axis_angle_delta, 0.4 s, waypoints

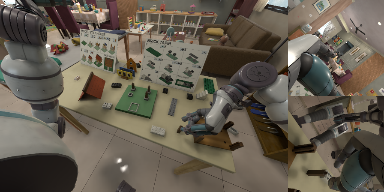R 490 3 92, -16 63 -76, -98 -17 6, 14, tips 21 34 153, 23 82 155, 8 54 92. L 506 661 438, 96 27 4, 27 -95 -18, 119, tips 21 13 152, 30 -130 154, 6 -130 154. Base. Head 34 48. Camera 247 43 457, 56 38 -74, 56 -83 0

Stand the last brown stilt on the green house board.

right position: 0.0 0.0 -2.8; rotation: -0.54 -0.11 0.83 0.4; thumb: 0.0 0.2 0.0; index: 0.0 0.0 0.0; middle: 0.0 0.0 0.0
left position: 0.0 0.1 0.0; rotation: -0.83 -0.05 0.55 0.1
base: 0.0 0.0 0.0
